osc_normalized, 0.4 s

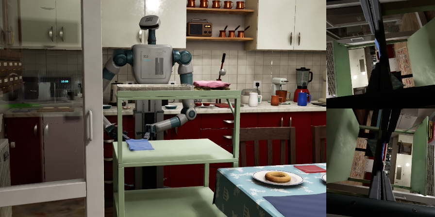R 413 -224 807, 93 36 -6, 7 0 100, 2. L 413 -105 807, 95 -30 -7, -7 0 -100, 2. Base. Camera 2793 -467 1301, -97 20 -12, 20 98 1

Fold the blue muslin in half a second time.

[-0.005, -0.004, 0.054, -0.002, 0.089, 0.000, 1.00, -0.009, 0.002, 0.052, 0.011, 0.088, 0.001, 1.00, 0.000, 0.000, 0.000]
